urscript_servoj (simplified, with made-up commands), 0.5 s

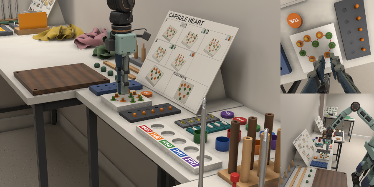R joints 22 50 18 99 -25 35 15, 534 -80 69, 1 -1 -100, -8 -100 0, 16. Torso joints 437. Base. Camera -197 -1340 535, 51 80 -32, 84 -54 0
servoj([0.3869, 0.8692, 0.3076, 1.7305, -0.4280, 0.6029, 0.2582])
rq_move(226)
set_torso([0.437])
set_base([0.000, 0.000, 0.0000])

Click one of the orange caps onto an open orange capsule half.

servoj([0.5009, 1.0680, 0.3577, 1.3039, -0.4298, 0.8380, 0.0573])
